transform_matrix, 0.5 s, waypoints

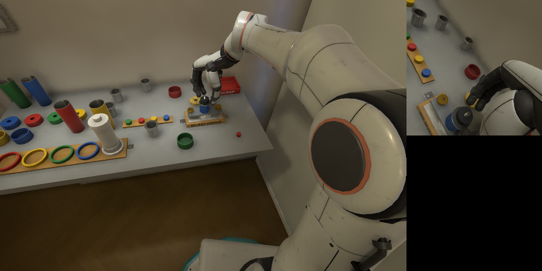R 618 210 112, 1 0 -100, 71 70 1, 45, tips 21 32 176, 34 99 178, 9 99 178, -14 57 94, -31 56 85. Base. Camera 19 164 556, 66 7 -74, 10 -100 0
matrix: -0.704 0.710 0.015 0.618 0.710 0.704 -0.002 0.210 -0.012 0.009 -1.000 0.112; gripper: 0.045; thumb: 0.021 0.032 0.176; index: 0.034 0.099 0.178; middle: 0.009 0.099 0.178; ring: -0.014 0.057 0.094; little: -0.031 0.056 0.085
base: 0.000 0.000 0.000

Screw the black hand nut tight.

matrix: -0.831 0.556 0.011 0.608 0.556 0.831 0.003 0.216 -0.008 0.008 -1.000 0.111; gripper: 0.039; thumb: 0.021 0.039 0.176; index: 0.033 0.095 0.177; middle: 0.009 0.095 0.177; ring: -0.014 0.057 0.092; little: -0.030 0.056 0.083
